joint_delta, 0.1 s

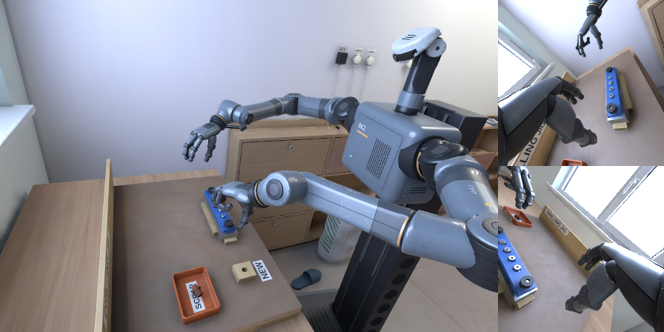R joints 36 76 -38 111 77 -33 4, 642 -223 188, 28 21 -94, 75 57 35, 72, tips 17 2 124, 28 91 125, 6 91 125, -13 40 66. L joints 57 75 -64 122 70 -31 12, 578 92 177, 21 -18 -96, -56 79 -26, 72, tips 17 -2 124, 28 -91 125, 6 -91 125, -13 -40 67. Torso joints 692. Base. Camera 711 678 637, -25 -85 -46, -97 22 12

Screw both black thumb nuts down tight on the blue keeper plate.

R500500500500499500501499t501500500i501500500m500500500r500500500 L411494549536231448798499t500500500i500500500m500500500r500500500 B500500500
